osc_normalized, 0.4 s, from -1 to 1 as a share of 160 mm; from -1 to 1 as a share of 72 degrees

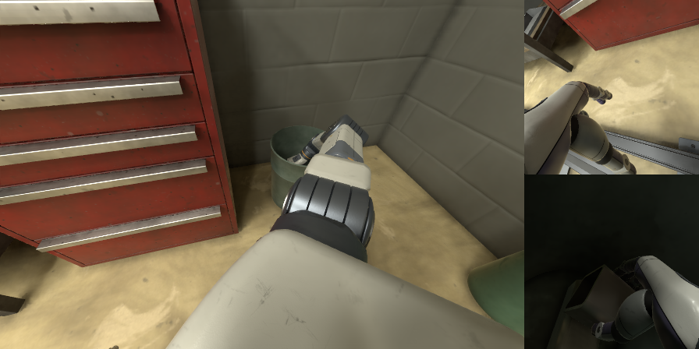R 241 -716 143, 0 0 -100, 80 60 0, 69, tips 16 6 125, 21 90 126, 4 90 126, -13 90 122, -27 89 109. L 354 121 214, -5 1 -100, -98 19 5, 96, tips 15 12 123, 23 -106 124, 6 -107 125, -10 -40 66, -21 -39 60. Base. Head -63 46. Camera 87 -73 826, 32 -62 -72, -89 -46 0

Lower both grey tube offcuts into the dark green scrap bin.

[0.004, -0.003, -0.071, 0.000, 0.000, 0.000, -0.13, 0.000, 0.000, 0.000, 0.000, 0.000, 0.000, 0.000, 0.000, 0.000, 0.000, 0.000, 0.000, 0.000, 0.000, 0.000, 0.000, 0.000, 0.000, 0.000, 0.000, 0.000, -1.00, 0.000, 0.000, 0.000, 0.000, 0.000, 0.000, 0.000, 0.000, 0.000, 0.000, 0.000, 0.000, 0.000, 0.000, 0.000, 0.000, 0.000, 0.000, 0.000, 0.000]
